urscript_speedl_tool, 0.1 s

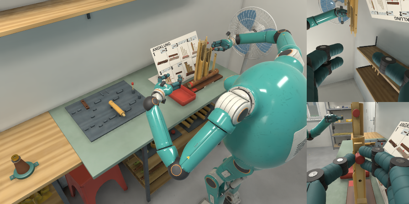R 386 717 1337, -81 -2 -58, -58 0 81, 4, tips 0 -11 145, 12 10 147, -12 11 147. L 87 668 948, 48 1 88, -88 0 48, 44, tips 0 31 145, 12 -30 147, -12 -30 147. Base. Camera 961, -1 66 75, 100 2 0

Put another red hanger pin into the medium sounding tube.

speedl(in_tool([0.007, -0.006, 0.003, 0.00, 0.00, 0.00]), a=5) # right
rq_move(255) # right
set_thumb([0.000, 0.000, 0.000]) # right
set_index([0.000, 0.000, 0.000]) # right
set_middle([0.000, 0.000, 0.000]) # right
speedl(in_tool([0.000, 0.000, 0.000, 0.00, 0.00, 0.00]), a=5) # left
rq_move(166) # left
set_thumb([0.000, 0.000, 0.000]) # left
set_index([0.000, 0.000, 0.000]) # left
set_middle([0.000, 0.000, 0.000]) # left
set_base([0.000, 0.000, 0.00])
